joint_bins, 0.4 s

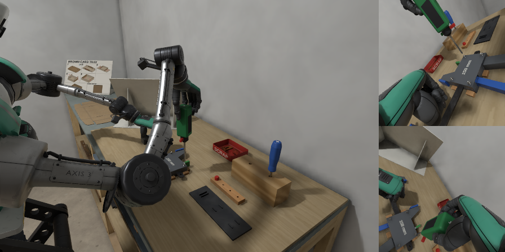R joints 67 16 -37 96 46 -98 16, 545 -26 248, -1 -1 -100, 84 54 -2, 36, tips 15 20 124, 20 71 125, 4 71 125, -13 71 121, -27 66 109. L joints 73 64 -86 114 53 -29 27, 514 133 68, 22 -16 -96, -76 60 -27, 0, tips 21 -44 81, 17 -48 124, 6 -43 74, -10 -40 66, -22 -38 59. Torso joints 281. Base. Camera 190 -629 508, 49 77 -40, 84 -53 0

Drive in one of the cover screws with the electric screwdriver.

128 128 128 128 128 128 128 55 128 128 128 128 128 128 128 128 128 128 128 128 128 128 128 121 126 127 124 120 133 131 0 128 128 128 128 128 128 128 128 128 128 128 128 128 128 128 128 128 128 128
